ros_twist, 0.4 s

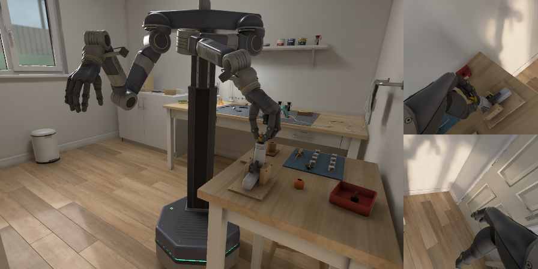R 473 -339 212, 0 0 -100, 100 0 0, 96, tips 15 -12 123, 21 106 124, 4 106 125, -13 107 122, -28 104 102. L 540 200 149, -1 0 -100, -61 -79 0, 10, tips 15 -33 124, 24 -58 125, 6 -58 125, -10 -40 64, -21 -39 58. Base. Camera 1178 45 335, -96 -3 -28, -4 100 3

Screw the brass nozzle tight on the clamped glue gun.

right_twist: {linear: {x: 0.000, y: 0.000, z: 0.000}, angular: {x: 0.00, y: 0.00, z: 0.00}}
right_gripper: {position: 0.096}
right_thumb: {thumb_x: 0.000, thumb_y: 0.000, thumb_z: 0.000}
right_index: {index_x: 0.000, index_y: 0.000, index_z: 0.000}
right_middle: {middle_x: 0.000, middle_y: 0.000, middle_z: 0.000}
right_ring: {ring_x: 0.000, ring_y: 0.000, ring_z: 0.000}
right_little: {little_x: 0.000, little_y: 0.000, little_z: 0.000}
left_twist: {linear: {x: 0.000, y: -0.001, z: -0.002}, angular: {x: 0.00, y: 0.01, z: -0.89}}
left_gripper: {position: 0.000}
left_thumb: {thumb_x: 0.000, thumb_y: -0.008, thumb_z: -0.003}
left_index: {index_x: -0.001, index_y: 0.002, index_z: -0.001}
left_middle: {middle_x: -0.002, middle_y: 0.006, middle_z: -0.002}
left_ring: {ring_x: 0.000, ring_y: 0.000, ring_z: -0.007}
left_little: {little_x: 0.002, little_y: -0.001, little_z: -0.006}
cmd_vel: {linear: {x: 0.000, y: 0.000}, angular: {z: 0.000}}
